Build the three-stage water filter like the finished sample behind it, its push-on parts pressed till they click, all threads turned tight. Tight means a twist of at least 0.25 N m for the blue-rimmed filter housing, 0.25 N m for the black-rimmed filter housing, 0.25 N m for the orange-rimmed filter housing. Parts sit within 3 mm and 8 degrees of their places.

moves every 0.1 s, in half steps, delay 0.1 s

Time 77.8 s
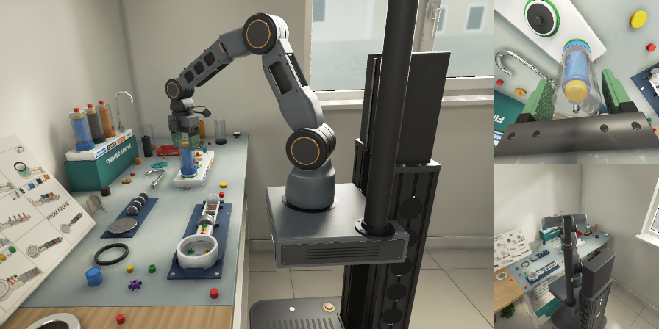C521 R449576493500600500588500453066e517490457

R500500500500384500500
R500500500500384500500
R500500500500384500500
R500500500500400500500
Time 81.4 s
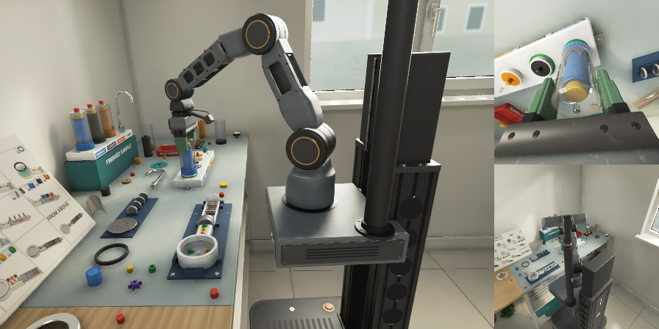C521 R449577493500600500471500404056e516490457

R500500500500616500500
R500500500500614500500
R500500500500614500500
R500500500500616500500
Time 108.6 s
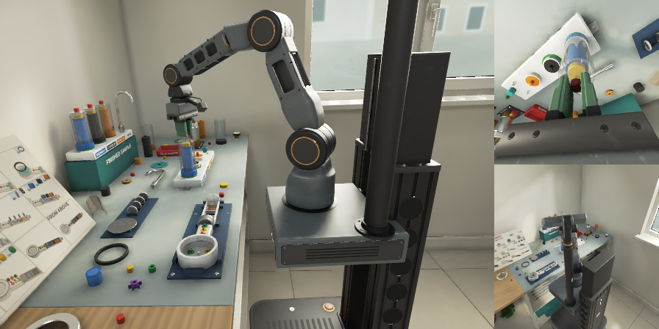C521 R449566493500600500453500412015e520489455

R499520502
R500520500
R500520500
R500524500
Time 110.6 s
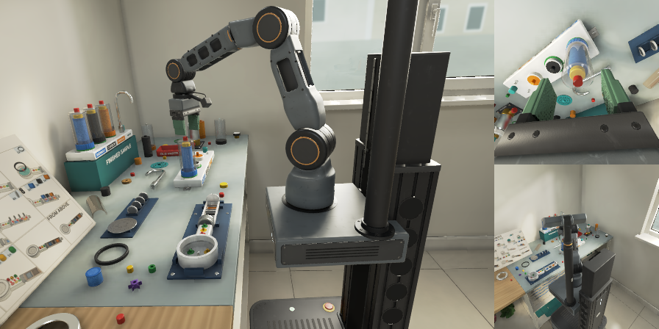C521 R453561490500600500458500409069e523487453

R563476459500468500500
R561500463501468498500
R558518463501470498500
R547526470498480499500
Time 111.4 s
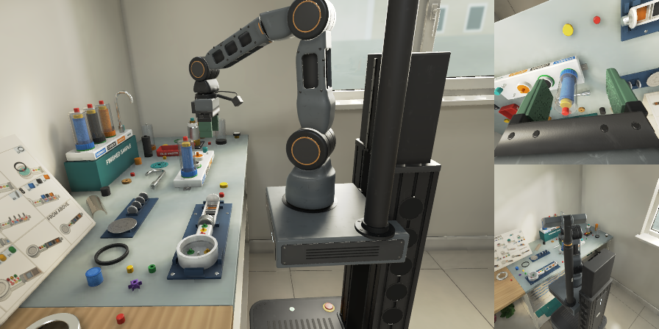C521 R472561479500600500488500401077e543483442

R500500500
hold
B498500496
B495500489
B490500479
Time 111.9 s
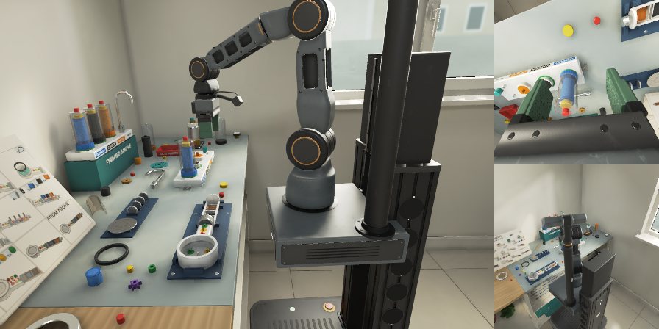C521 R473561479500600500487500401077e544483442

B486500471
B482501463
B479501455
B475501448
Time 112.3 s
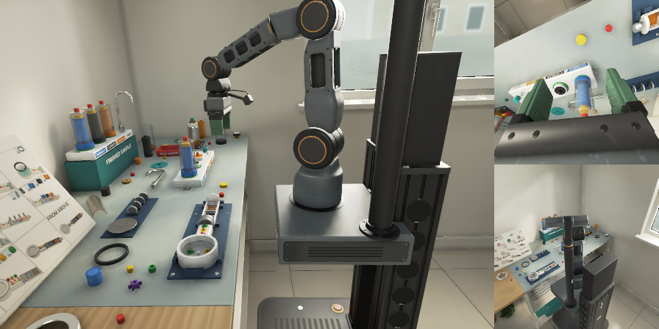C521 R483561487500600500478500402077e549483444

R502498501 B472502443
B469502436
B467502431
B464502427
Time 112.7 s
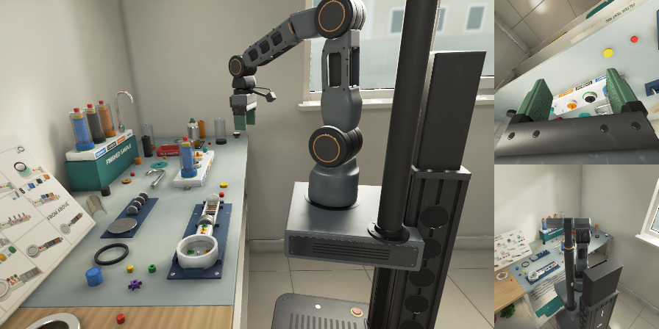C521 R504561499500600500462500408077e561483445

R500500500 B462503422
R502500501 B460503417
B459503416
B458504415
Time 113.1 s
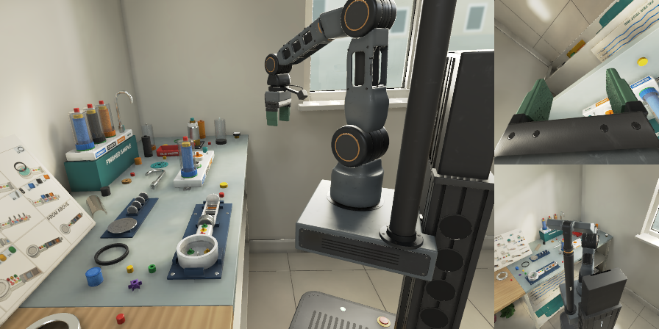C521 R534561509500600500442500419077e577483443

B458504413
B458504415
B458504416
B459504417
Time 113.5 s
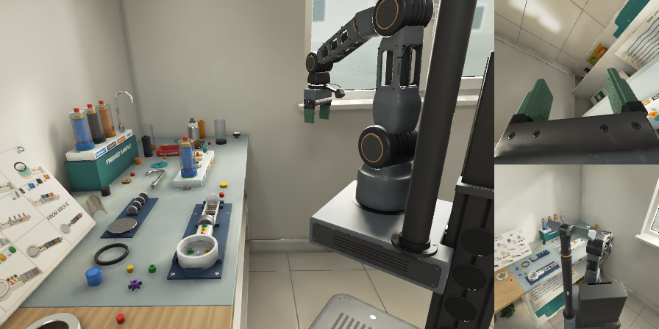C521 R570561512500600500423500436077e594483437

B461503420
B462503424
B464503427
B466503430
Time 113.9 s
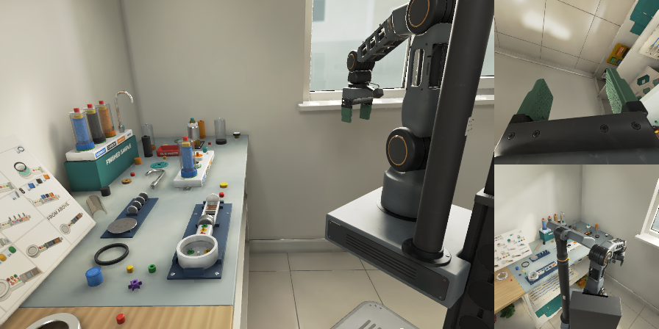C521 R602561506500600500410500456077e609483428

B469503436
B472502443
B475502451
R497500501 B478502458
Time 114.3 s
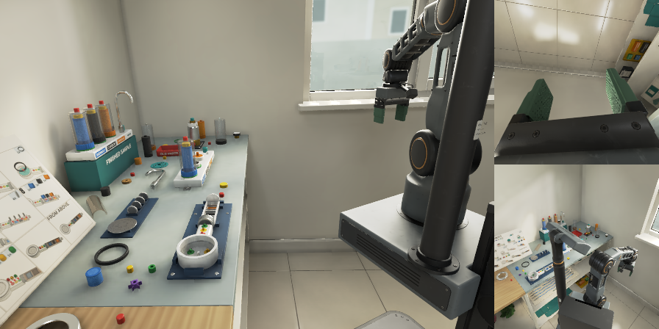C521 R626561496500600500404500473077e619483418

B482501463
B486501472
B490501479
B494501486
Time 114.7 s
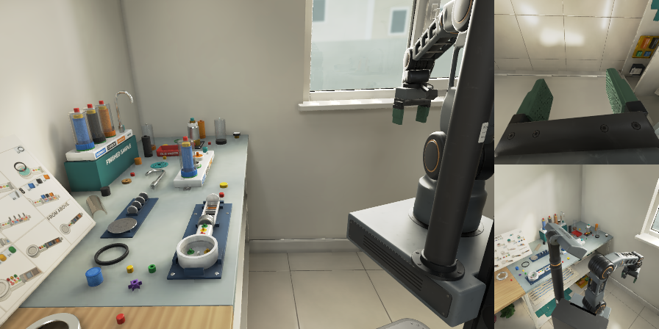C521 R637561489500600500402500482077e624483411

R499500502 B499501492
B508501491
B519501482
R499502502 B531500468
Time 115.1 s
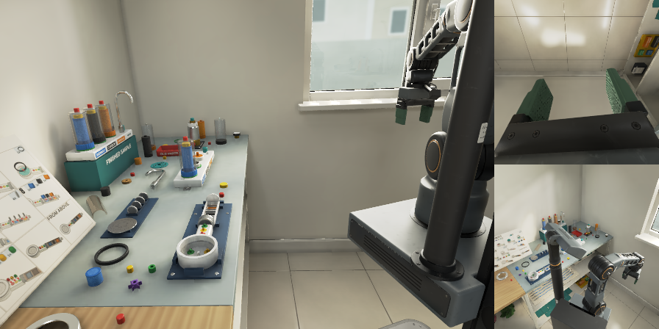C521 R638561490500600500401500483077e624483411

B541499453
B550498444
R502500501 B558497440
B564496435
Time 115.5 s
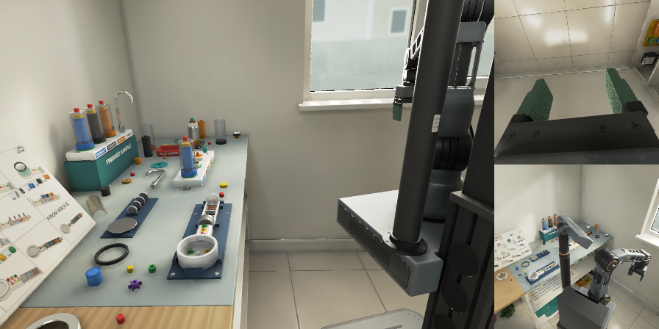C521 R644561505500600500400500494077e621483426

B568495432
B570494431
B569494434
B567495439
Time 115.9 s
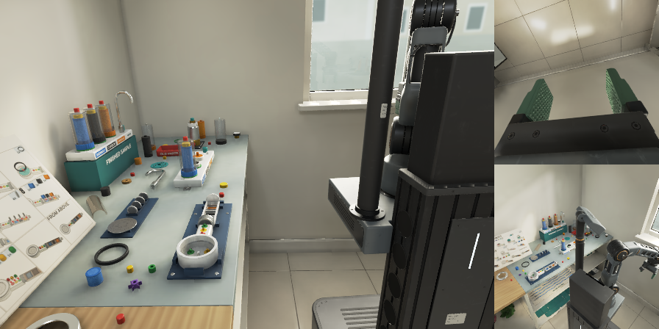C521 R658561528500600500401500513077e621483453

B562495445
B556496451
B547496459
B538497470
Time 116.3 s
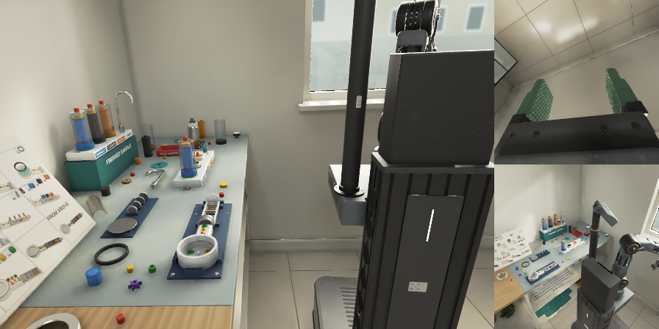C521 R673561546500600500404500528077e625483479

R500500500 B526498480
B514498492
R498498499
hold
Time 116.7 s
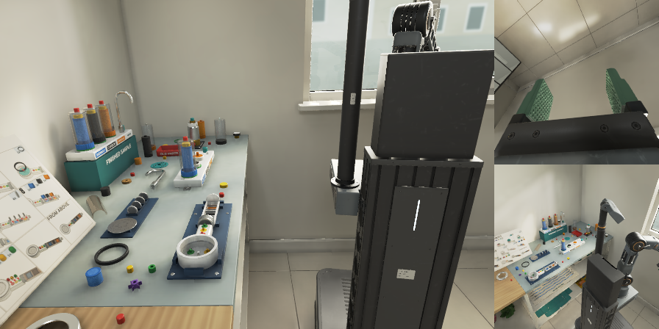C521 R679561553500600500406500534077e628483491

hold
hold
B500500500
B502500503
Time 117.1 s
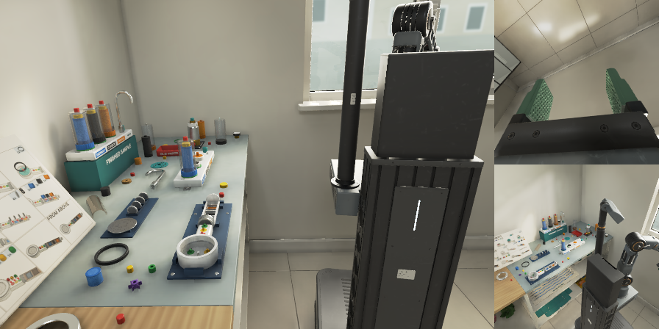C521 R678561553500600500406500533077e628483491

B504500509
B507500517
B510500525
B514500531
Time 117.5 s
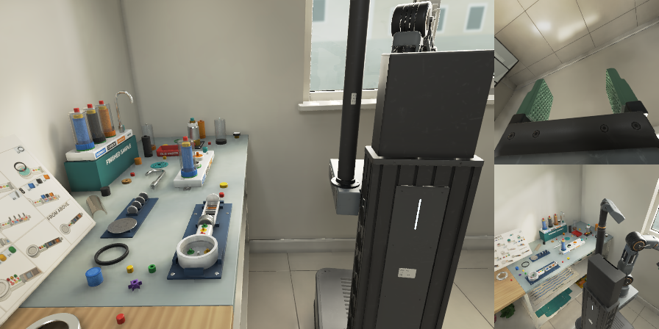C521 R677561556500600500405500531077e628483492

R499500502 B517501538
B520501545
B522501551
B525502556
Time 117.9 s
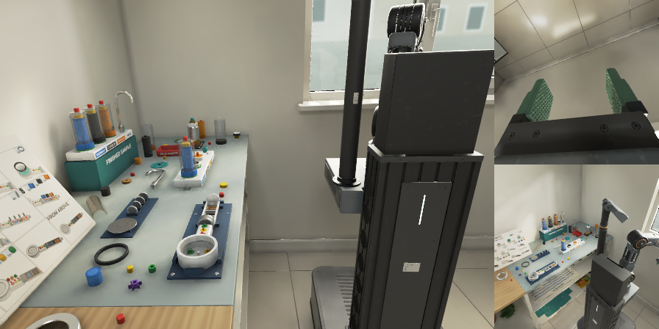C521 R669561568500600500402500521077e627483499

B528502563
R499500502 B530502568
B532503571
B534503577
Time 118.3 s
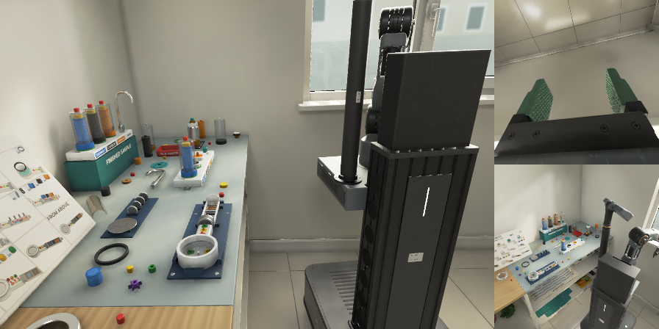C521 R654561586500600500400500504077e624483510

B536503580
B538504582
B540504585
B541504586
